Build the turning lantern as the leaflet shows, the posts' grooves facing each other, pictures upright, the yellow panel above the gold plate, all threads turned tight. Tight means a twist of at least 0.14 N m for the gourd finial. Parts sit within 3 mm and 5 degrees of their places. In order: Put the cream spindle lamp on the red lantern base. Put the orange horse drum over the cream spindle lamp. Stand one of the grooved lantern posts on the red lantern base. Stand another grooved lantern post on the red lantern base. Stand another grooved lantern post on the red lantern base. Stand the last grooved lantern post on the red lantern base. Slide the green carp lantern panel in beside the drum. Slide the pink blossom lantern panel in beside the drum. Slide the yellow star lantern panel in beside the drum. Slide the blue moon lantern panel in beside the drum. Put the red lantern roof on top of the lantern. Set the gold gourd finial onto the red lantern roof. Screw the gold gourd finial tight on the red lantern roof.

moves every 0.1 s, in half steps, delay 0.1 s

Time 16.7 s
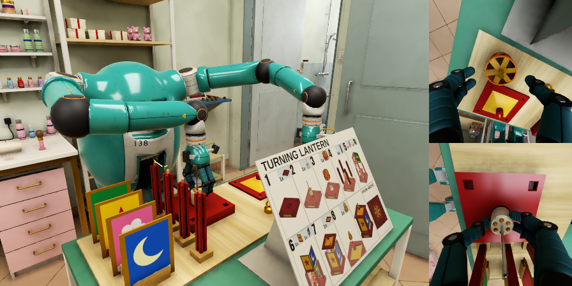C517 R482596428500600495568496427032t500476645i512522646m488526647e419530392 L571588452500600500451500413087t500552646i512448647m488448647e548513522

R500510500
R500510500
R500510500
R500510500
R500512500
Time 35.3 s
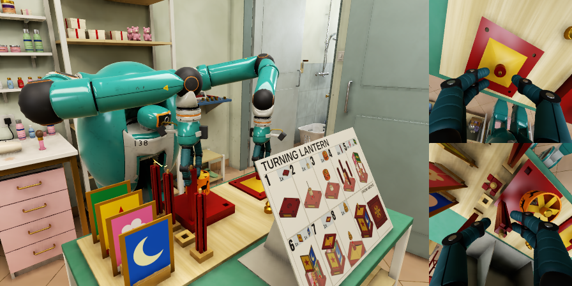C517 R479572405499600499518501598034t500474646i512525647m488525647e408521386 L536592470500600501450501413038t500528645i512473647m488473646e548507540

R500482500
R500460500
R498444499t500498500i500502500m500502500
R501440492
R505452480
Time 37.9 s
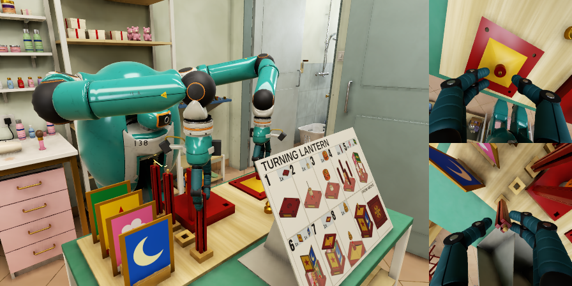C517 R486575378499600500509500600023t500480646i512520647m488520647e413522388 L536592470500600501450501413038t500528645i512473647m488473646e548507540

Rt500507498i500495499m500495499
Rt500501500i500499500m500499500
Rt500507498i500494499m500495499
Rt500510497i500491498m500491498
Rt500513495i500489496m500490497
R500490500
R502478501
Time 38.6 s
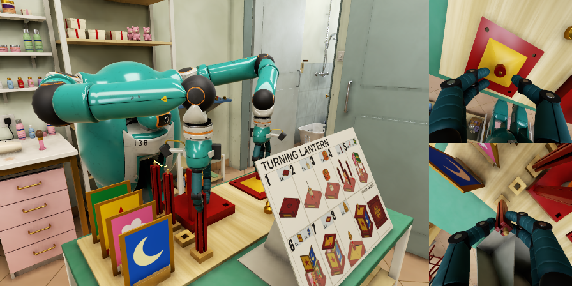C517 R486575378499600500509500600015t500484645i512516646m488516646e413522388 L536592470500600501450501413038t500528645i512473647m488473646e548507540

R502458505500506500500
R504446515500514500500
R511454538500536500500
R521474562500560500500
R528490580500578500500e525490513
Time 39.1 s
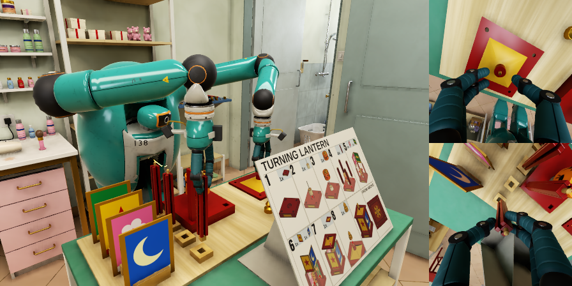C517 R488565384499600500529501596015t500484645i512516646m488515646e416517390 L536592470500600501450501413038t500528645i512473647m488473646e548507540

R531498588500588500500e529490518
R531500593502592501500
R531498593503592499500
R530500590500592500500
R530500586500588500500
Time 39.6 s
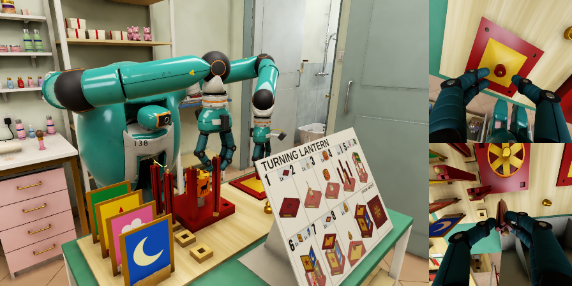C517 R497564408499600500590501545015t500484645i512516646m488515646e426516396 L536592470500600501450501413038t500528645i512473647m488473646e548507540

R524500574500576500500
R520502559501560498500e527494523
R512508536501538498500
R505512518502518501500
R502510505502508501500
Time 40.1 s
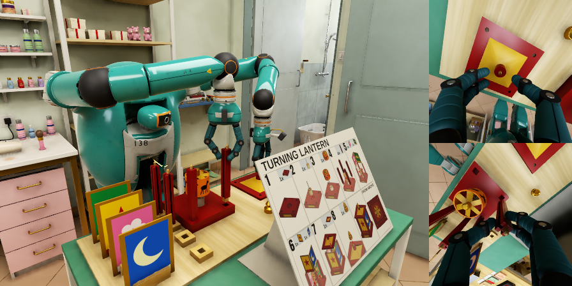C517 R502565424499600499600501491015t500484645i512516646m488515646e432516402 L536592470500600501450501413038t500528645i512473647m488473646e548507540

R500504500
hold
hold
hold
R501502503498498499500
R499504506498496499500
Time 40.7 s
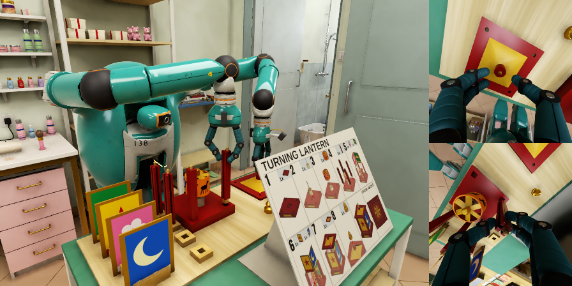C517 R502566424499600500599501489015t500484645i512516646m488515646e432516402 L536592470500600501450501413038t500528645i512473647m488473646e548507540

R499506508498496499500
R499508506
R500508504500498500500
R501508503
R499508502
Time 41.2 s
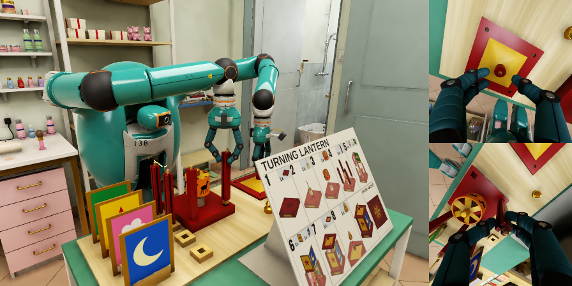C517 R502568425499600499600500492015t500484645i512516646m488515646e432518402 L536592470500600501450501413038t500528645i512473647m488473646e548507540

R499510502
R500510500
R500510500
R500510500
R500510500
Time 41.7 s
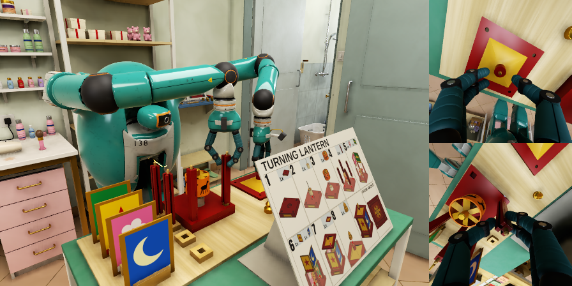C517 R502570426499600499600500492015t500484645i512516646m488515646e432519401 L536592470500600501450501413038t500528645i512473647m488473646e548507540

R500510500
R500508500
R500504500
hold
hold
R500504500t500507497i500495498m500495498
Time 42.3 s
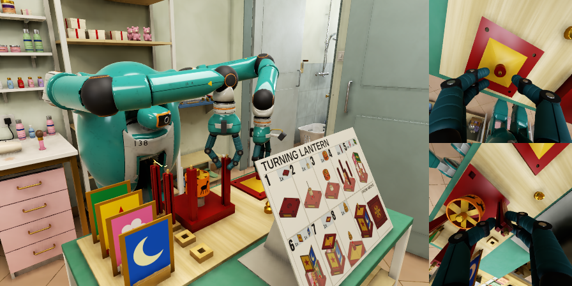C517 R502572426500600499600500492015t500484645i512516646m488516646e432520401 L536592470500600501450501413038t500528645i512473647m488473646e548507540

Rt500501500i500499500m500499500
R500506500t500499500i500501500m500501500
Rt500497500i500503500m500503500
Rt500496500i500504500m500504500
Rt500493500i500507500m500508500
Rt500493500
Ri500505500
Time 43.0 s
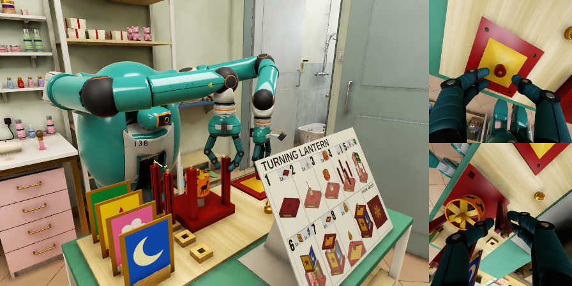C517 R502573426499600499600500492026t500478645i512521646m488521646e432520401 L536592470500600501450501413038t500528645i512473647m488473646e548507540

R500498500t500497500
R500490500
R500480500
R499454497
R495430496503502499500
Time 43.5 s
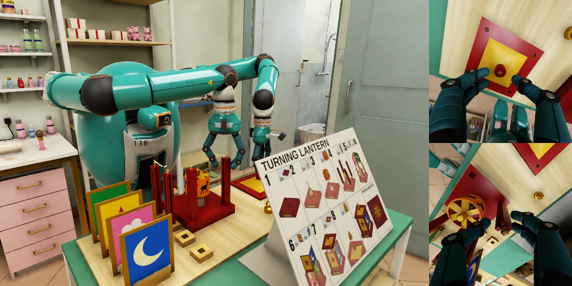C517 R502570426499600499600501492034t500474645i512525646m488525646e432518402 L536592470500600501450501413038t500528645i512473647m488473646e548507540

R476422485512512499500
R453432472523524497500e446478458
R430456456534536493500
R411478445542544488500
R400496440547548484500
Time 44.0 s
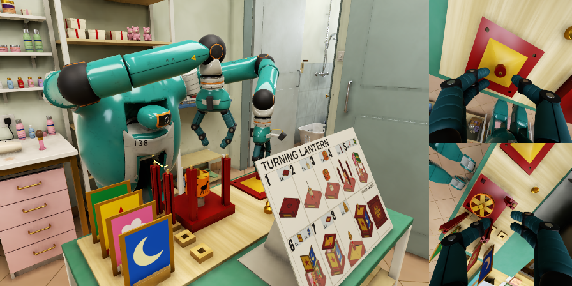C517 R490553419506598517596499471034t500474645i512525646m488525646e413516389 L536592470500600501450501413038t500528645i512473647m488473646e548507540

R398506439547550479500
R397530441544548476500e312562464
R400552444540546474500e305562489
R414562453533540475500e326554512
R432562461525532478500
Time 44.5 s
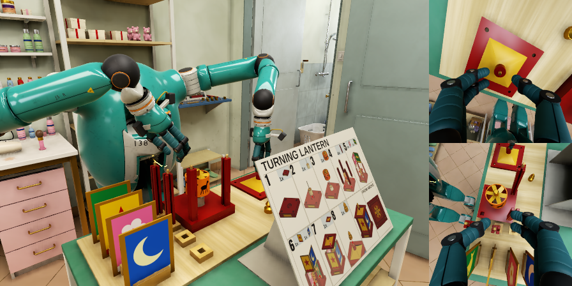C517 R464560404540580544573500432034t500474645i512525646m488525646e364532381 L536592470500600501450501413038t500528645i512473647m488473646e548507540

R456544476515522485500
R479526488508512493500
R494510495
R499504497
hold
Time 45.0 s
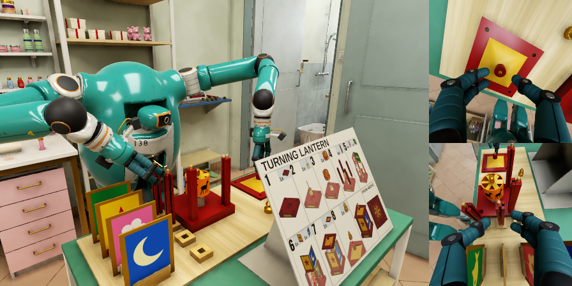C517 R456568400554571544563500422034t500474645i512525646m488525646e351536385 L536592470500600501450501413038t500528645i512473647m488473646e548507540

hold
R503504503
R509512509
R519524515
R525534522t500504500i500496500m500496500
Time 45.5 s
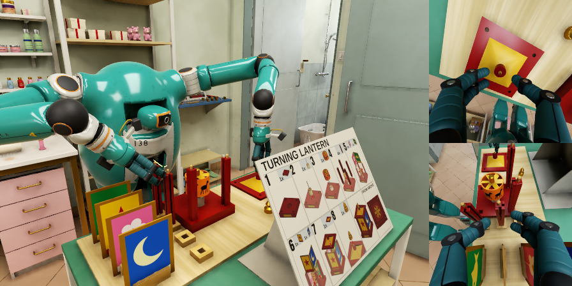C517 R457570401554571544563500422034t500474645i512525646m488525646e353538385 L536592470500600501450501413038t500528645i512473647m488473646e548507540

R527536523i500495500
R524532520t500508500i500492500m500492500
R516522514t500501500i500499500m500499500
R509512509t500505499i500496499m500496499
Rt500504500i500495500m500495500
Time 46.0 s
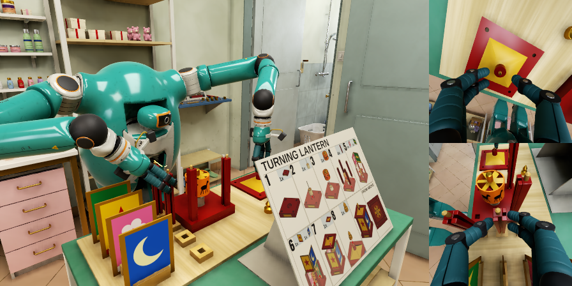C517 R463578406554571545563501423023t500480645i512520646m488520646e358542384 L536592470500600501450501413038t500528645i512473647m488473646e548507540

Ri500496500m500496500
Rt500503501i500496501m500496501
Rt500502499i500499499m500499499
Rt500507497i500495498m500495498
Rt500512494i500492496m500492496
R500498500i500491497m500491497
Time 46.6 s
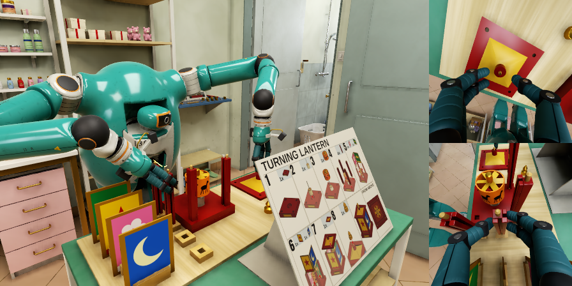C517 R463578406554571544563500422017t500483645i512516646m488517646e358542384 L536592470500600501450501413038t500528645i512473647m488473646e548507540

R500492500t500512496i500491497m500491497
R500482500t500511496
R500456500i500491497
R499428502
R503406508
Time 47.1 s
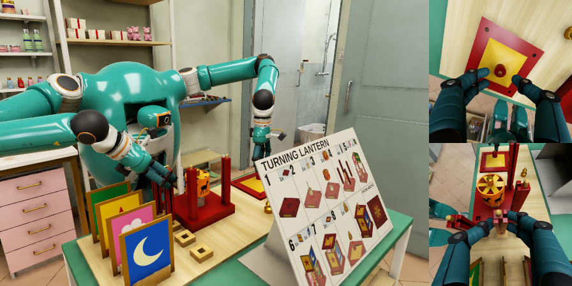C517 R463571406554571544563500422015t500484645i512516646m488516646e358538383 L536592470500600501450501413038t500528645i512473647m488473646e548507540

R509400519
R520404544e534452489
R531414569
R539436585
R541458595
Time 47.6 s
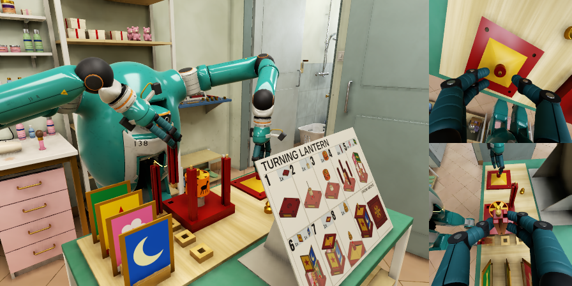C517 R469546417554572544563500422015t500484645i512516646m488516646e369527380 L536592470500600501450501413038t500528645i512473647m488473646e548507540

R544478598
R543494596
R537510584
R530524570
R520546548
